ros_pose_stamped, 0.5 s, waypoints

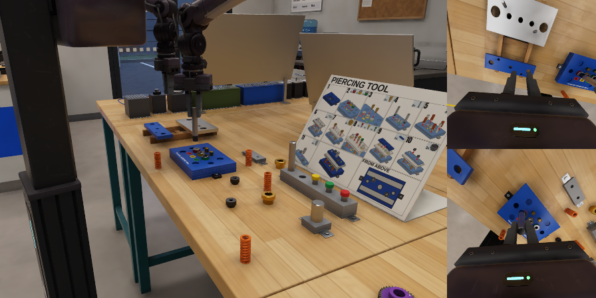R 330 33 153, 0 -1 -100, 68 -74 0, 17. L 368 274 186, 0 -1 -100, 0 -100 1, 21. Base. Camera -219 -888 403, 55 77 -33, 81 -58 -1
right_pose: {position: {x: 0.3305, y: 0.0334, z: 0.1526}, orientation: {x: 0.932, y: 0.363, z: -0.001, w: 0.002}}
right_gripper: {position: 0.0172}
left_pose: {position: {x: 0.3677, y: 0.2743, z: 0.1859}, orientation: {x: 1.000, y: 0.002, z: 0.000, w: 0.006}}
left_gripper: {position: 0.0213}
base: {forward: 0.0000, left: 0.0000, turn_left: 0.000}

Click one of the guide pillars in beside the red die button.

right_pose: {position: {x: 0.3304, y: 0.0574, z: 0.1325}, orientation: {x: 0.932, y: 0.364, z: 0.001, w: -0.001}}
right_gripper: {position: 0.0003}
left_pose: {position: {x: 0.3675, y: 0.2728, z: 0.1864}, orientation: {x: 1.000, y: 0.003, z: 0.000, w: 0.005}}
base: {forward: -0.0001, left: 0.0000, turn_left: 0.000}
